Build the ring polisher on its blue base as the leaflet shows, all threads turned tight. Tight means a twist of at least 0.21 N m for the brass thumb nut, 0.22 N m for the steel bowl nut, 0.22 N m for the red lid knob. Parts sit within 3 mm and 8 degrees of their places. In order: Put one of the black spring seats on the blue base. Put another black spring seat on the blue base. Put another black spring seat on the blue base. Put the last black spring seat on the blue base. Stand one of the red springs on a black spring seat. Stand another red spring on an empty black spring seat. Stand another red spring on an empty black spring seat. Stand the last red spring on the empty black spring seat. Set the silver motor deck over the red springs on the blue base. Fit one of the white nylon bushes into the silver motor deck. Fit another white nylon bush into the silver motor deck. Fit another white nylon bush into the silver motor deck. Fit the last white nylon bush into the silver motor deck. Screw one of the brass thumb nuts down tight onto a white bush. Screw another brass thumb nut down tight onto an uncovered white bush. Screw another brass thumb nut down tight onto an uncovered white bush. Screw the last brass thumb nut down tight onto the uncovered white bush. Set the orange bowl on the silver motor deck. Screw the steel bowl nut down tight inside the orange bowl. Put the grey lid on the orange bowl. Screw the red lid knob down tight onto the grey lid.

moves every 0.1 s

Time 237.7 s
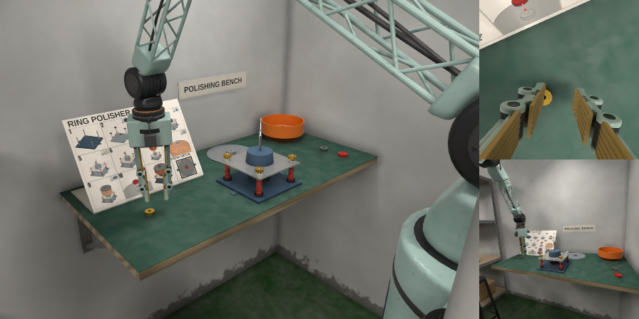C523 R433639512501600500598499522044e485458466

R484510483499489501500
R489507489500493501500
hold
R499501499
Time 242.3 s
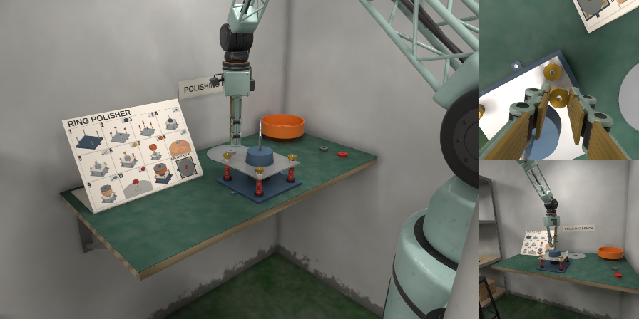C523 R495615570499600499486501599028e531448493

R531497530501483499500
R531500530501483499500
R530502530501483499500
R530504528501484499500
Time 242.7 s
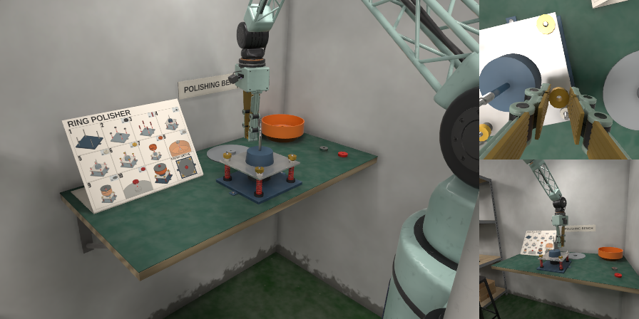C523 R509615584500600499461501592028e540452500

R526506525501486500500
R519507518502490500500
R511505511502493500500
R505502504
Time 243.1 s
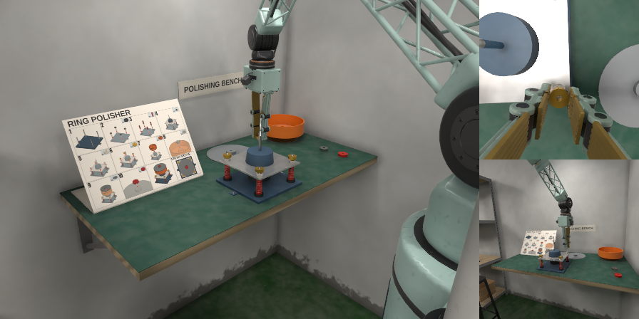C523 R517617591499600500448500585028e545456505

hold
hold
hold
R500504500
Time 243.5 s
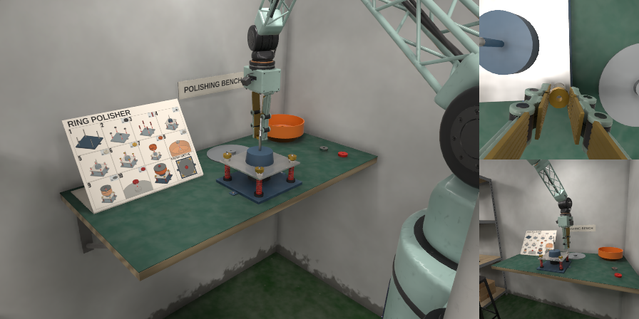C523 R517617590500600500448500585028e545456505

R500507501
R500509501
R500508500
R500509500
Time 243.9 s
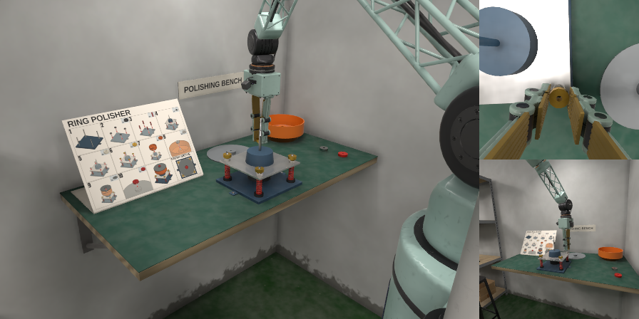C523 R517621591500600500448500585028e545458506

R500509500
R500508499
R500505499500501500500
R500503500500508500500
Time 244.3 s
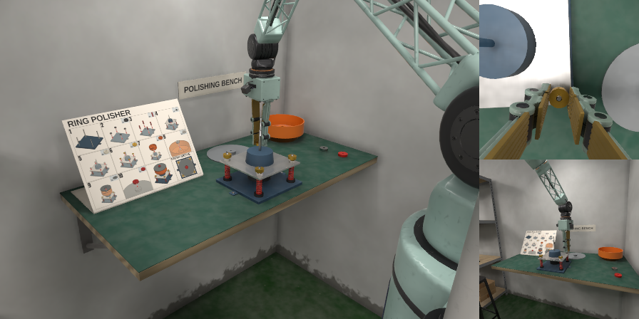C523 R517624591500600500450500586028e544460507

R500501500500516500500
R500501500500527500500
R500501500500536500500
R500501500500539500500
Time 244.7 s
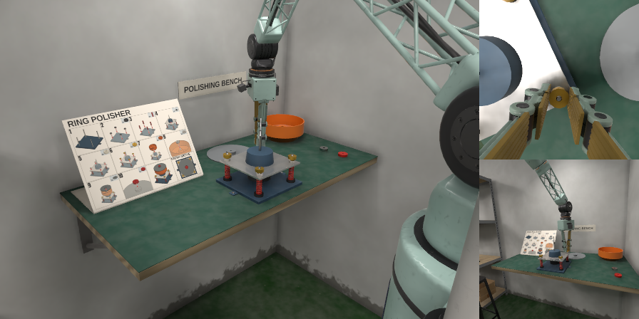C523 R517624591500600500493500600028e544460507

R500501500500539500500
R500501500500539500500
R500501499500539500500
R500501499500539500500
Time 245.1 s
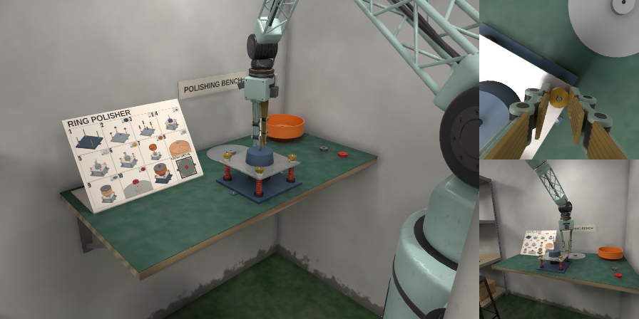C523 R517624591500600500550500586028e544460507

R500501499500539500500
R500501499500540500500
R500501499500539501500
R500501499500539501500
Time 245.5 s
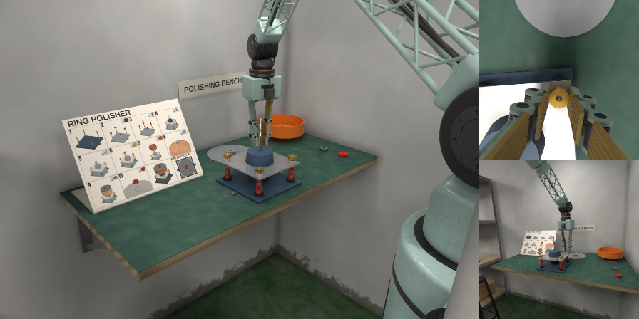C523 R517624591500600501591500543028e544460507

R500501499499539500500
R500501499499539500500
R500501499500539500500
R500501499500539500500
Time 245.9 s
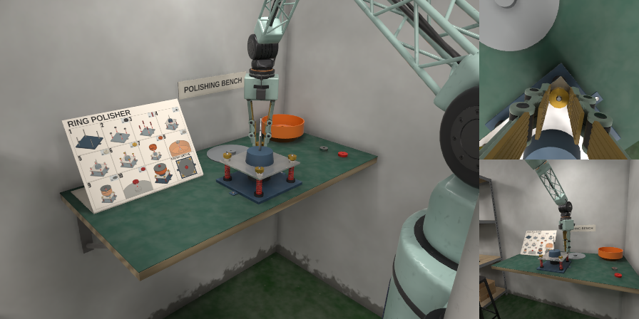C523 R517624591500600501599500483028e544460507

R500501499499539500500
R500501499499539501500
R500501499500540500500
R499501499500539500500
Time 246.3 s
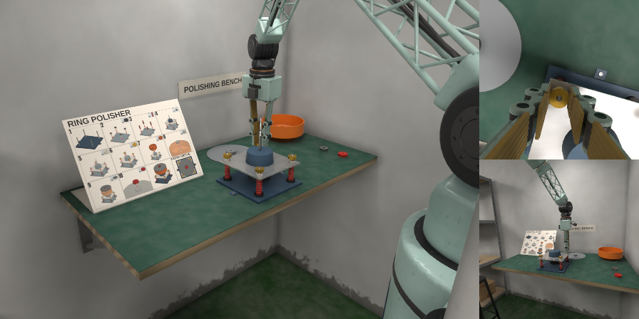C523 R517624591500600500571500430028e545461508

R499501499500539500500
R499500499500539500500
R499500499500539500504
R500500499500539501500
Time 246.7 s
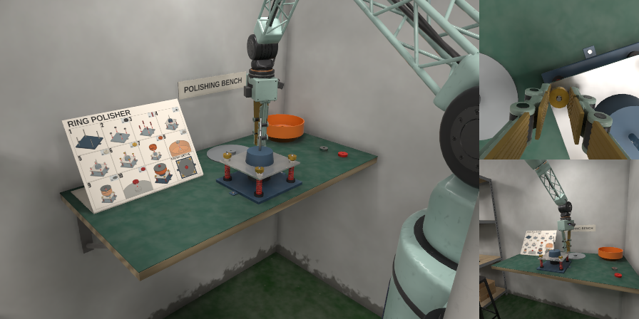C523 R517625591500600501519501402028e544460507

R500500500500539501500
R500500500499539500500
R500500500499539500500
R500500499500539501500
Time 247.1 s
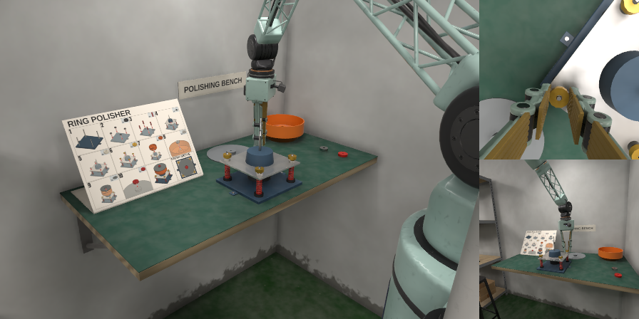C523 R517625591500600501460501408027e544460507

R500500499500539501500
R500500499499536500512
R500500499499529500500
R500500499500516500500
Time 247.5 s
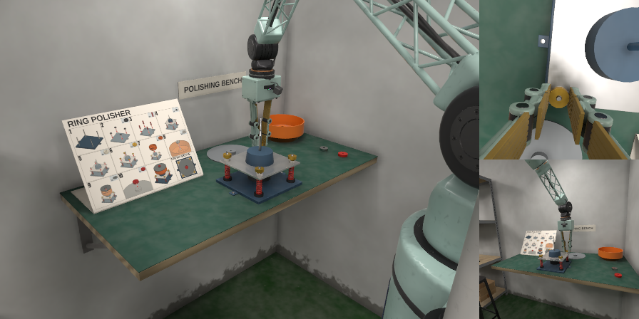C523 R517625590500600500422500438034e544460507

R500499500500498500500
R500498501500481500500
R501499501499469500500
R500499500499462500500
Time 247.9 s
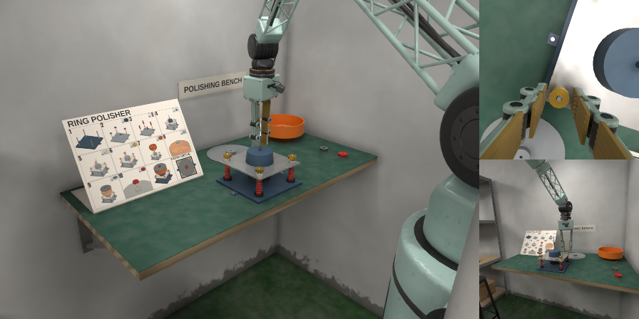C523 R517624591500600500446500416039e545460507

R500500500500460500500
R500500499500460500500
R500500500500460500500
R500501500500461500500
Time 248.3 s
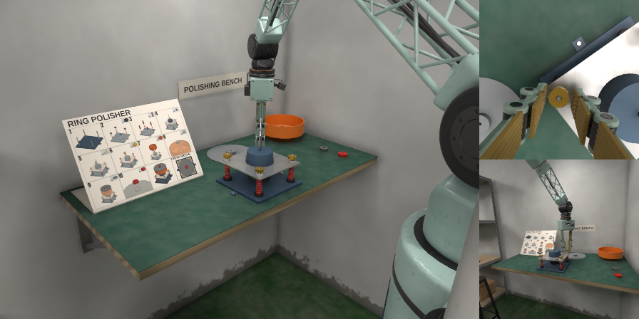C523 R517624591500600500504500400039e545460507

R500500500500461500500
R500500500500460500500
R500500500500460500500
R500500500500461500500
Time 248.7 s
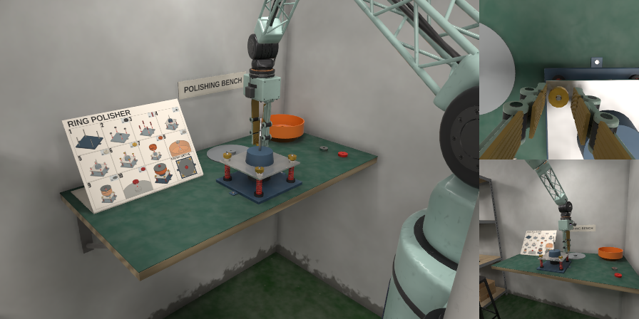C523 R517624591500600500561500421039e544460507

R500500500500461500500
R500500500500461500500
R500500500500460500500
R500500500500460500500
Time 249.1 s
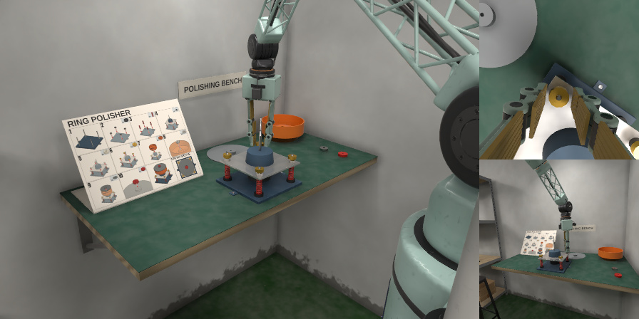C523 R517624591500600500596500470039e545460507

R500500500500461500500
R500500500500461500500
R500500500500461500500
R500500500500461500500
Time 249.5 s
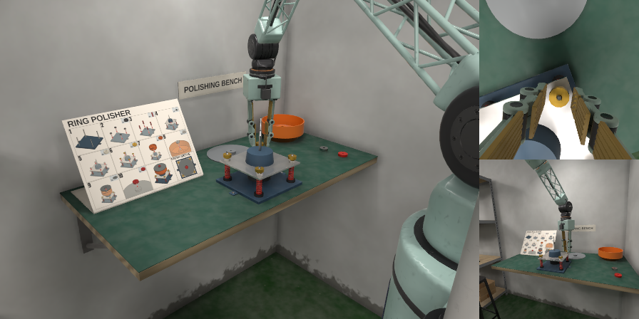C523 R517624591500600500595500530039e545460507

R500500500500460500500
R500500500500460500500
R500500500500461500500
R500500500500461500500
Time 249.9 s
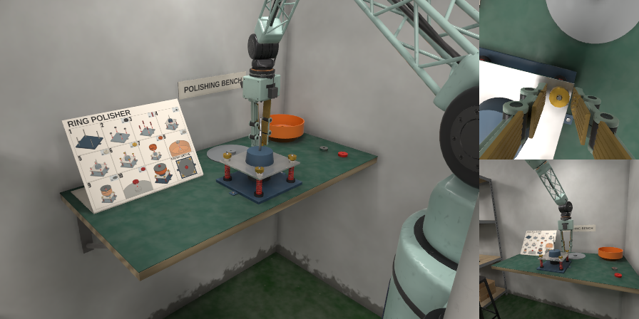C523 R517624591500600500561500579039e545460507

R500500500500461500500
R500500500500461500500
R500500500500460500500
R500500500500460500500
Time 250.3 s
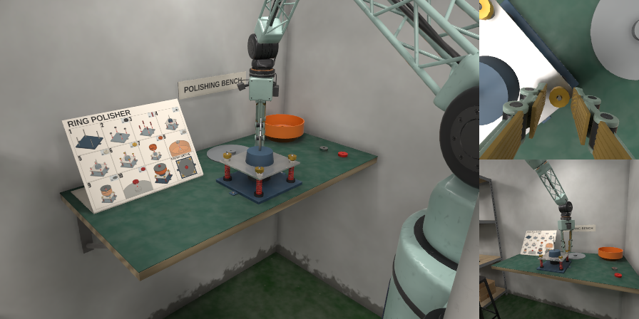C523 R517624591500600500504500600039e545461508

R500500500500461500500
R500500500500461500500
R500500500500460500500
R500500500500461500500
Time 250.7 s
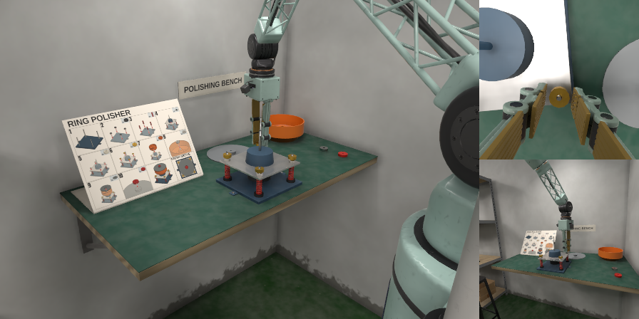C523 R517624591500600500446500584039e544461508

R500500500500461500500
R500500500500462500500
R500500500500467500500
R500500500500475500500
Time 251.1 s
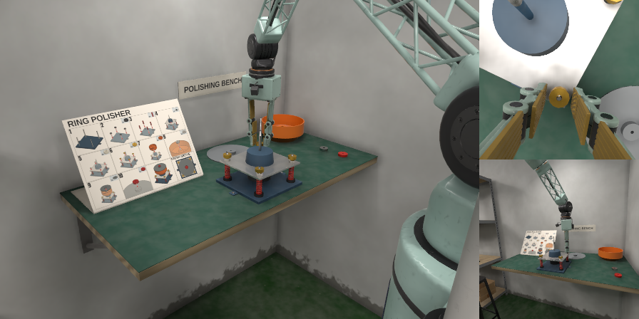C523 R517624591500600500411500545039e544461508

R500500500500486500500
hold
R500500500500500500500
R500500500500500500482
hold
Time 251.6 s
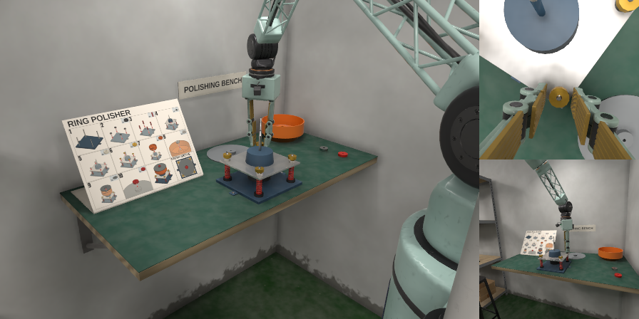C523 R517624591500600500407500537039e544461508

hold
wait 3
R500500500500500500492
hold
hold
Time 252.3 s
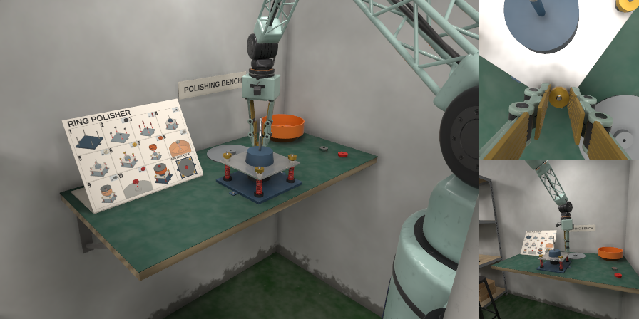C523 R517624591500600500407500537029e544461508

R500500500500508500500
R500500500500518500500
R500500500500528500500
R500500500500535500500
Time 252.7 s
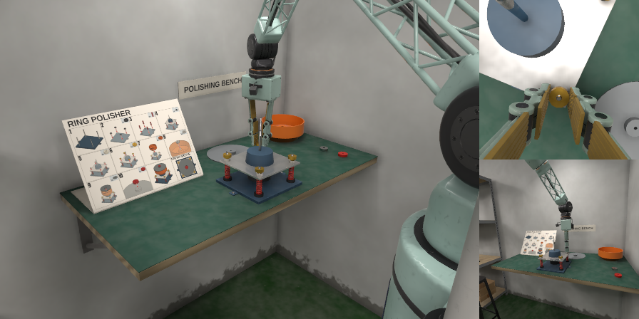C523 R517624591500600500420500560029e544461508

R500500500500538500500
R500500500500539500500
R500500500500540500500
R500500500500540500500
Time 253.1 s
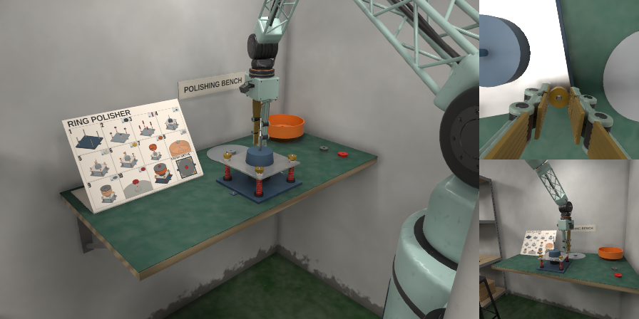C523 R517624591500600500468500595029e544461508

R500500500500539500500
R500500500500540500500
R500500500500540500500
R500500500500539500500
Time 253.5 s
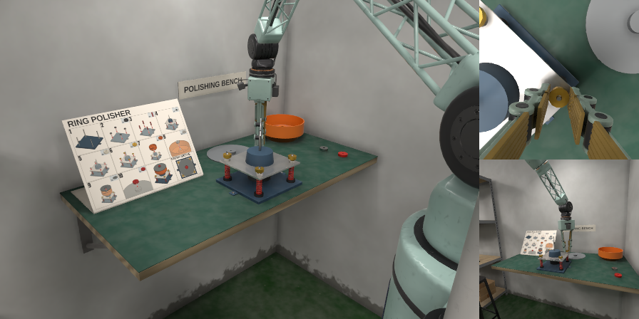C523 R517624591500600500528500596029e545461508

R500500500500539499500
R500500500500539499500
R500500499500540500500
R500500499501540500500
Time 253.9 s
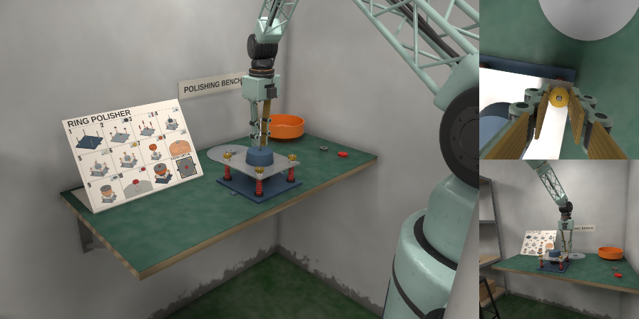C523 R517624591500600499578500563029e544461508

R500500500500539500500
R500500500499539500500
R500500500500540500500
R500500499500540500500
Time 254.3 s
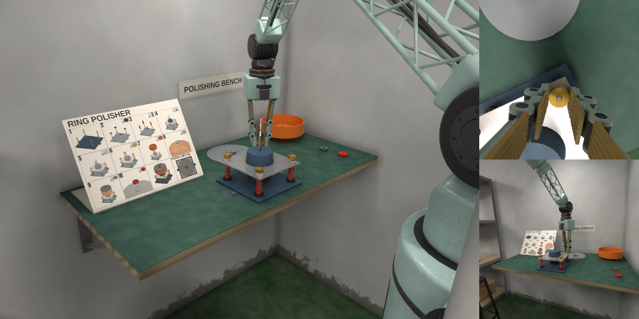C523 R517624591500600500600500507029e545461508

R500500500500539500500
R500500500500540500500
R500500500500540500500
R500500500500539500500
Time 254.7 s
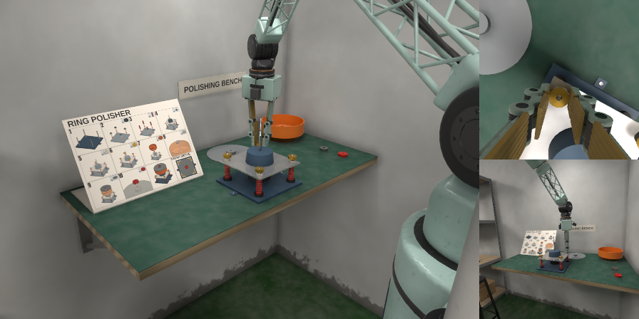C523 R517624591500600500586500448029e544460507

R500500500500539500500
R500500500500540500500
R500500500500540500500
R500500500500539500500
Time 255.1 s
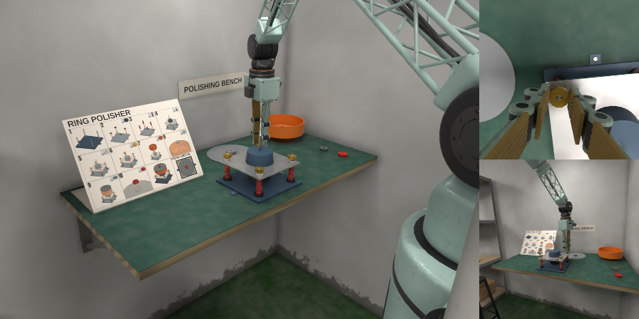C523 R517624591500600500541500409029e544460507

R500500500500540500500
R500500500500540500500
R500500500500539500500
R500500500500539500500
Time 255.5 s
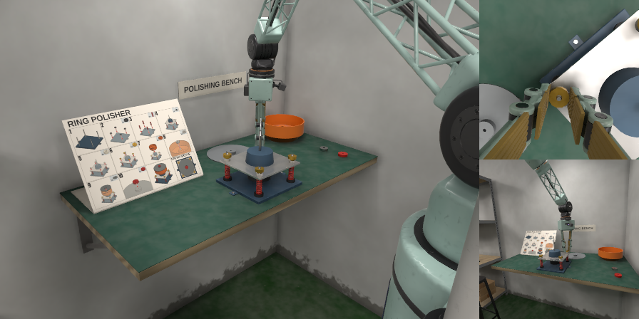C523 R517624591500600500481500402029e544461507

R500500500500540500500
R500500500500540500500
R500500500500535500510
R500500500500528500500
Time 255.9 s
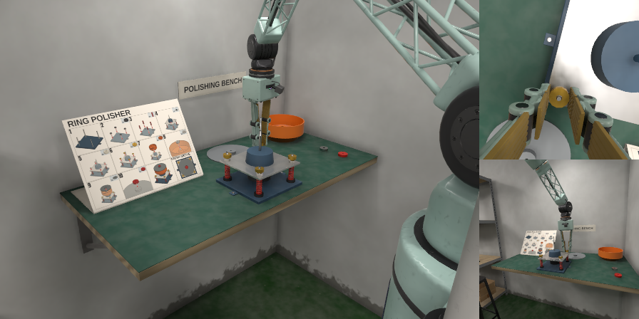C523 R517624591500600500429500429029e544461508

R500500500500514500500
R500500500500496500500
R500500500500480500500
R500500500500468500500
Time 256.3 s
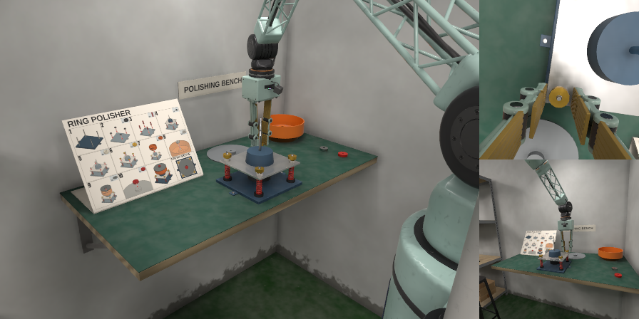C523 R517624591500600500430500428039e544461508

R500500500500462500500
R500500500500460500500
R500500500500460500500
R500500500500460500500
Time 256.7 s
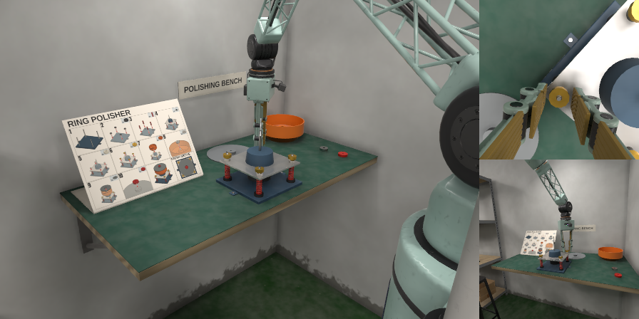C523 R517624591500600500483500401039e544461507

R500500500500461500500
R500500500500461500500
R500500500500461500500
R500500500499460500500
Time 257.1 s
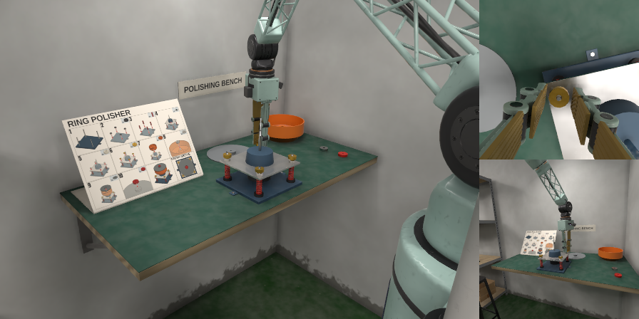C523 R517625591500600500542500409039e544460507

R500500500499460500500
R500500500500461500500
R500500499500461500500
R500500500500461500500
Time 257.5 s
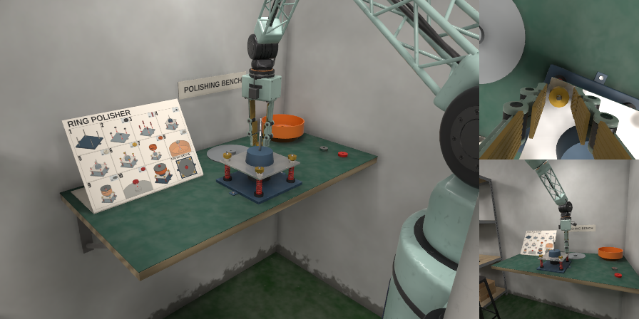C523 R517624591500600500587500450039e544461508

R500500500500460500500
R500500500500460500500
R500500500500461500500
R500500500500461500500
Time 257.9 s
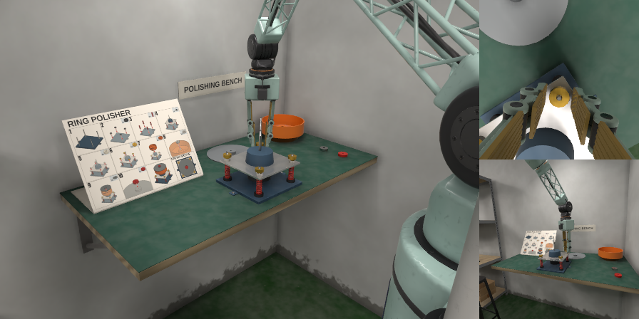C523 R517624591500600500600500509039e544461508

R500500500500460500500
R500500500500460500500
R500500500500461500500
R500500500500461500500
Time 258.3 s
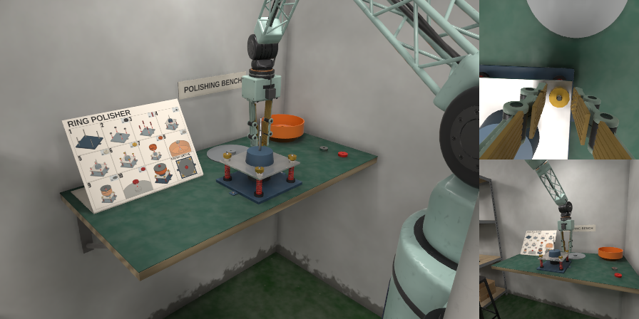C523 R517624591500600500576500565039e544461508

R500500500500461500500
R500500500500461500500
R500500500500460500500
R500500500500460500500
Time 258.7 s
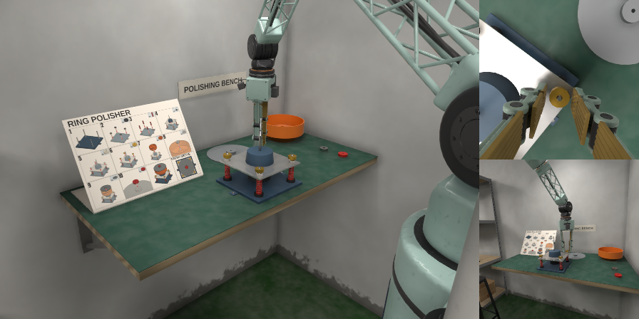C523 R517624591500600500525500597039e544461508

R500500500500461500500
R500500500500461500500
R500500500500461500500
R500500500500461500500
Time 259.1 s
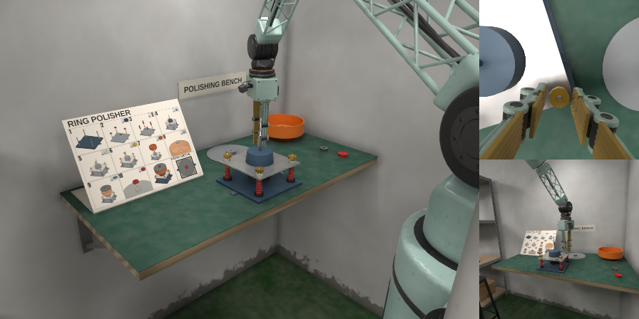C523 R517624591500600500465500594039e544461508

R500500500500461500500
R500500500500461500500
R500500500500461500500
R500500500500467500500
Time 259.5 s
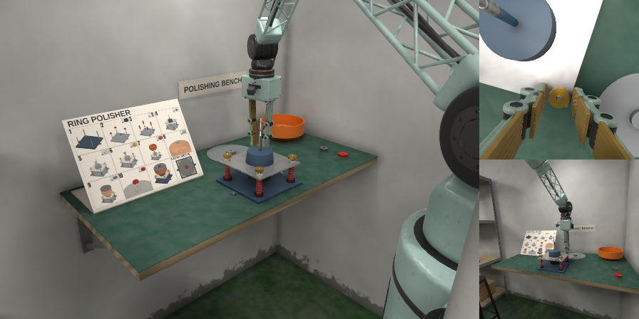C523 R517624591500600500418500557039e544461508

R500500500500476500500
R500500500500488500500
R500500500500496500500
hold
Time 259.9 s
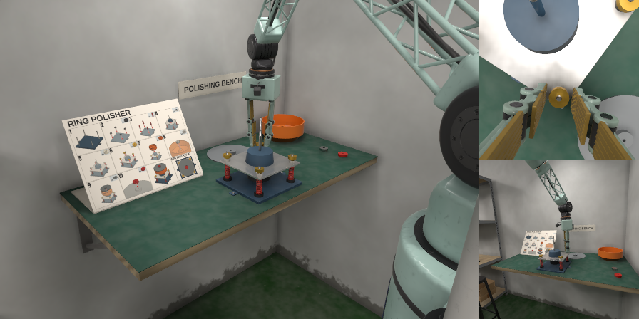C523 R517624591500600500407500537039e544461507

R500500500500501500482
hold
hold
hold
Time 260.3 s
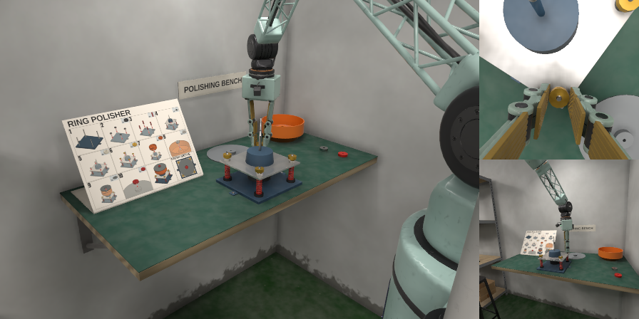C523 R517624591500600500407500537029e544461507

hold
hold
R500500500500500500492
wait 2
R500500500500508500500
R500500500500517500500
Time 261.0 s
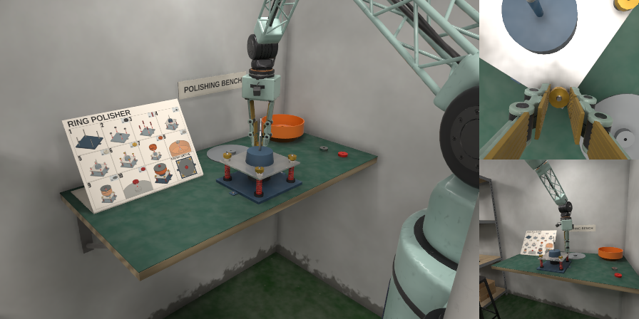C523 R517624591500600500409500542028e544461507

R500500500500527500500
R500500500500535500500
R500500500500539500500
R500500500500540500500
